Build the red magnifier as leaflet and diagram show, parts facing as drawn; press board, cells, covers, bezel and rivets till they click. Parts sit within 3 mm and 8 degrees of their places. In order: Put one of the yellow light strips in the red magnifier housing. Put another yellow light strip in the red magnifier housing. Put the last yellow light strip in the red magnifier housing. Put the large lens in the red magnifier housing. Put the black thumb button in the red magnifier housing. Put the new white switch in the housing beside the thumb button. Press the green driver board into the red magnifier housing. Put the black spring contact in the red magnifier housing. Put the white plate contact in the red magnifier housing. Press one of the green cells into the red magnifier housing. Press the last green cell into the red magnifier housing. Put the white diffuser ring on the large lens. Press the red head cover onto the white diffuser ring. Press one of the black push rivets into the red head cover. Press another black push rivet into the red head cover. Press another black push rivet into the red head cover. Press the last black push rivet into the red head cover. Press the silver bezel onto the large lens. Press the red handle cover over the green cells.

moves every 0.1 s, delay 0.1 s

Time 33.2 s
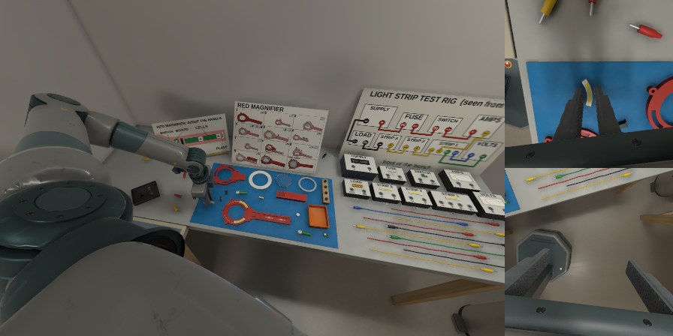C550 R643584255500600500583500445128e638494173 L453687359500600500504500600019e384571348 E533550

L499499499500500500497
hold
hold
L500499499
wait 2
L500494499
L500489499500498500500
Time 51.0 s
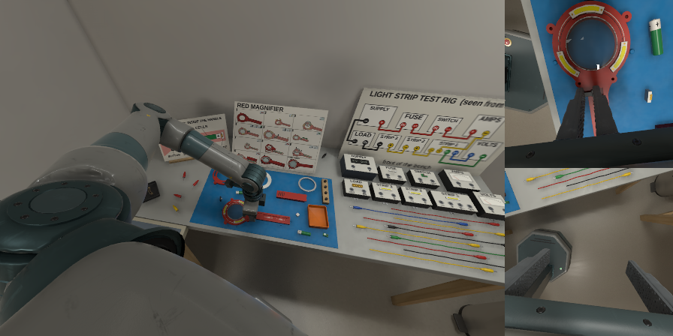C550 R643584255500600500583500445128e638494173 L500687341500600500518500598014e425587365 E533550

hold
hold
L500497500
L500493500
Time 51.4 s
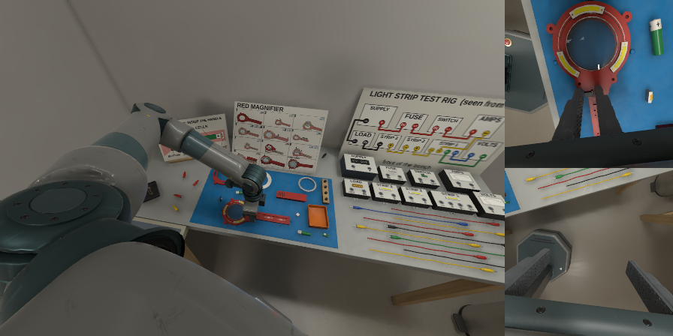C550 R643584255500600500583500445128e638494173 L500687340500600500518500598020e426587365 E533550

L500488500500501500500
L503483499500504500500
L509480500500509500500
L524479501501517500500
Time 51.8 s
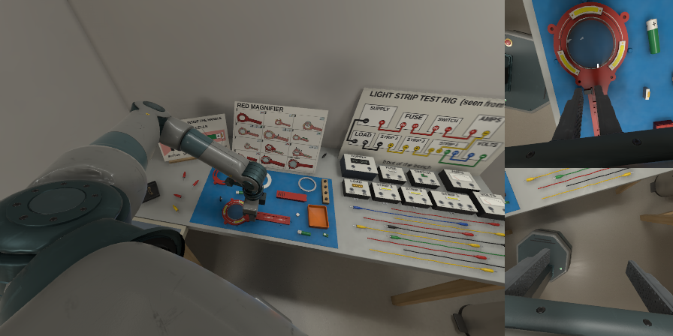C550 R643584255500600500583500445128e638494173 L501684340500600500519500598020e425586366 E533550

L541481502501526500500
L558487502500533500500e563491513
L568493503500538501500e574492511
L574497503500540500500e579492507
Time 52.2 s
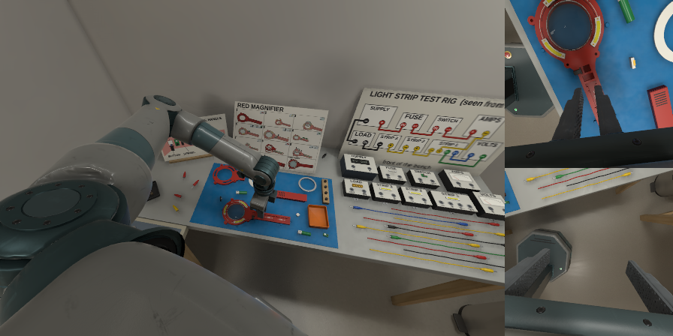C550 R643584255500600500583500445128e638494173 L512678341500600500543500590020e437583369 E533550

L574498503500541500500
L568500502500538499500
L557504502500533499500
L540509502501524499500
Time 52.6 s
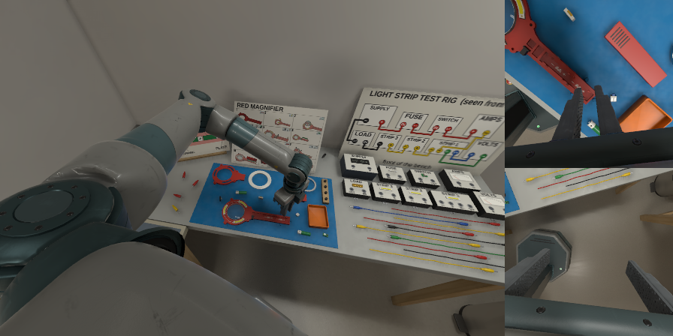C550 R643584255500600500583500445128e637494173 L533678342499600500575501566020e461580370 E533550

L525513501501517499500
L512511500
L504507500
L500502500
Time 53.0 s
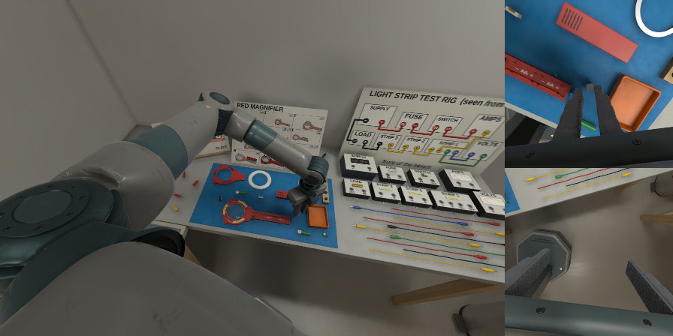C550 R643584255500600500583500445128e637494173 L547681343500600500590500543020e472582369 E533550

L499500500500500500500
hold
hold
hold
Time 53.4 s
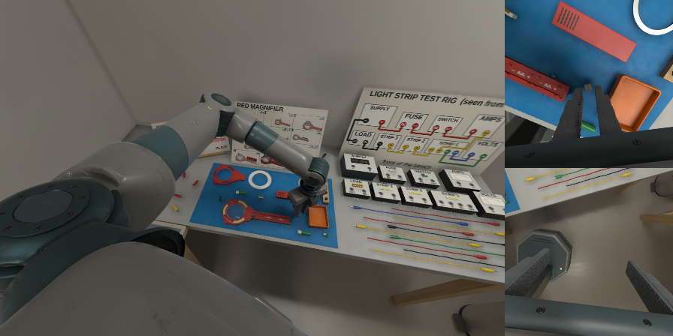C550 R643584255500600500583500445128e637494173 L547682343500600500591500542020e473582368 E533550

hold
L498499500
L497499501
hold
hold
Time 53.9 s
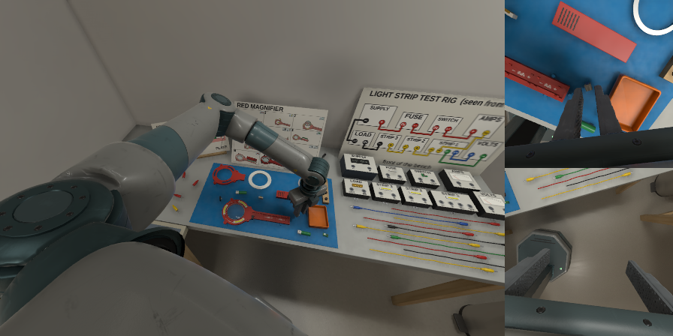C550 R643584255500600500583500445128e637494173 L547682343500600500591500542020e473582368 E533550

hold
hold
L499500499500492500500
L500502499500484500500
L500506499500484500500
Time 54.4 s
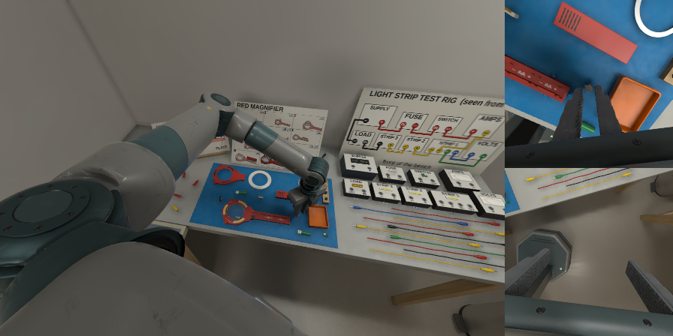C550 R643584255500600500583500445128e637494173 L547682343500600500589500545020e472582368 E533550

L499510500
L498511500
L498511499
L499507499
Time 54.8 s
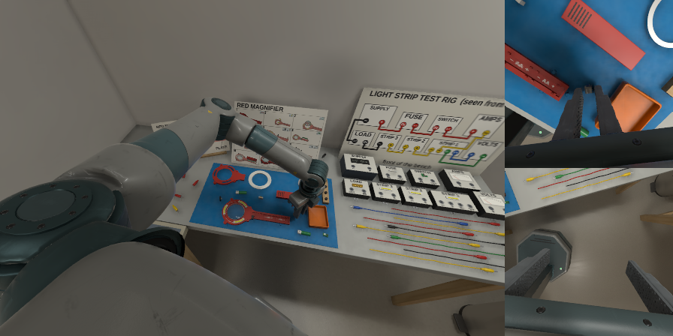C550 R643584255500600500583500445128e637494173 L547685343499600500583500555020e472585367 E533550

L499504500
hold
hold
hold
L499500499500500499489
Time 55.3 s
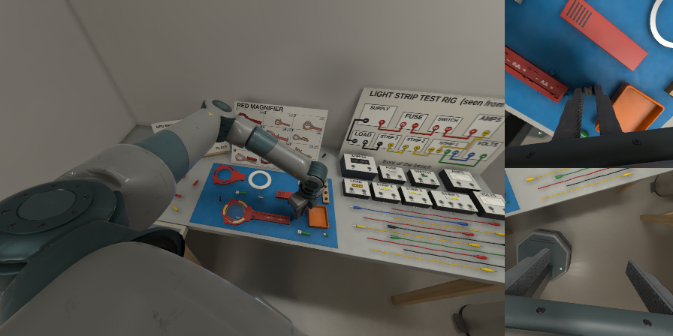C550 R643584255500600500583500445128e637494173 L547687343499600500583500555020e473586367 E533550

hold
hold
L498499500500500500497
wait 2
L499498500500500500505
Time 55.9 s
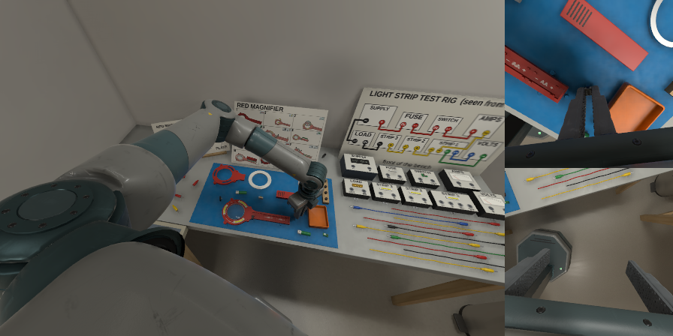C550 R643584255500600500583500445128e637494173 L547687343500600500583500555011e472586367 E533550

L499494500
L499489500500499500500
L495483500500491500500
L490479500500480500500
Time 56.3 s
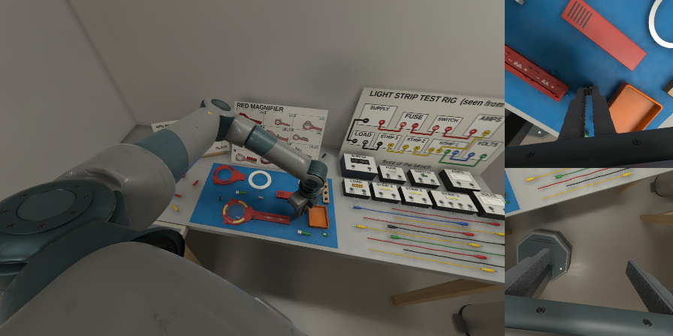C550 R643584255500600500583500445128e637494173 L547685343500600500583500556011e472586367 E533550

L478479500500465500500
L468483501500452500500e467499505
L460489502500444500500e460504503
L457493503500441500500e455507501
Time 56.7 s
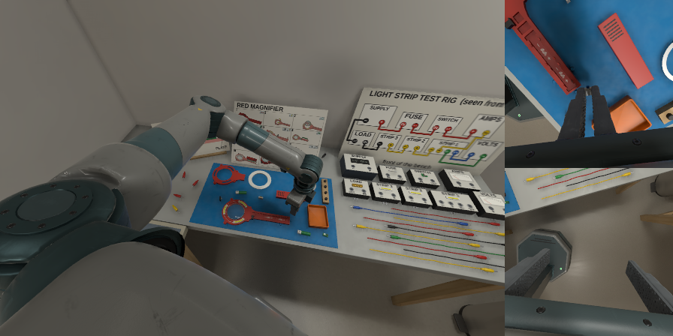C550 R643584255500600500583500445128e637494173 L542679343500600500561500579011e465584369 E533550

L455497502500440500500e453509499
L455499502500440500500
L455499502500440500500
L456499502500440500500
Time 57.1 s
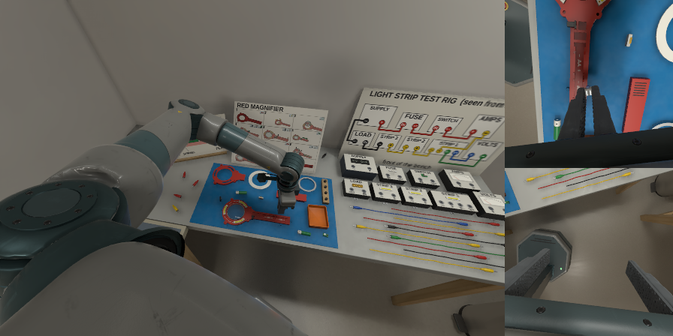C550 R643584255500600500583500445128e638494173 L528678344500600500498500600011e450587369 E533550

L455500502500440500500
L455500503500440500500e453506490
L456503502500440500500
L458506502500442500500
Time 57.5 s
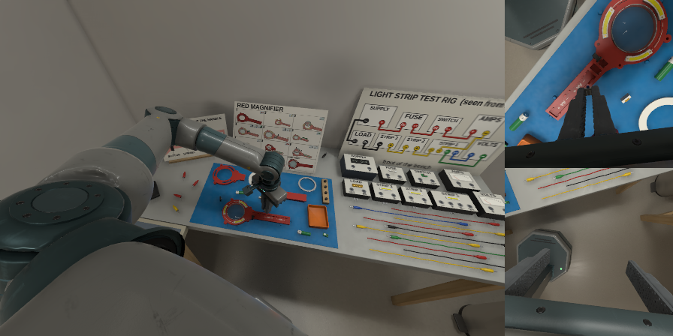C550 R643584255500600500583500445128e638494173 L512678345500600500429500570011e434590366 E533550

L466513501500451500500
L476516501500463500500
L487513501500478500500
L494507500500489501500
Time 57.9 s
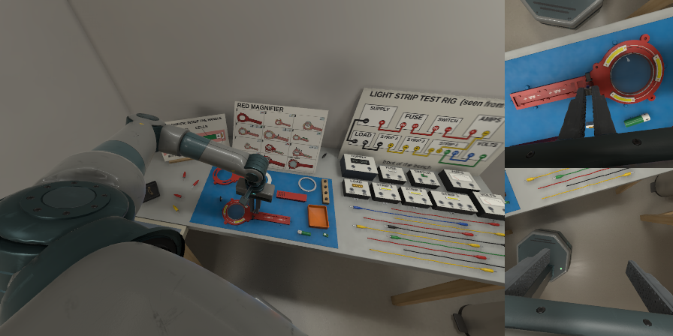C550 R643584255500600500583500445128e638494173 L502682346500600500403500524011e422593362 E533550

hold
L500500499
hold
hold
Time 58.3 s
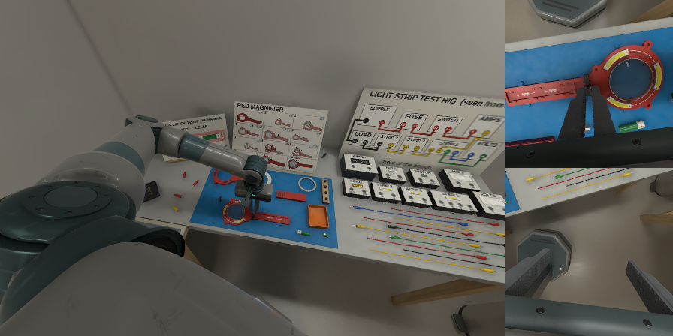C550 R643584255500600500583500445128e638494173 L501683346499600500402499518011e420594361 E533550

hold
hold
hold
L500499499
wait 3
L499503499500500499500
L499506498
L499507498
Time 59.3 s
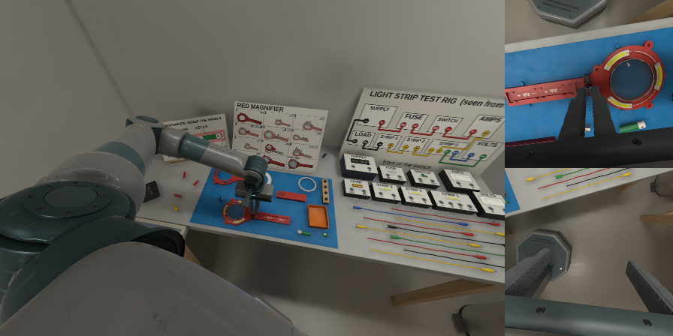C550 R643584255500600500583500445128e638494173 L501684346499600500402499519011e421595361 E533550

L499506499
L500505499
L499505499
L499505499
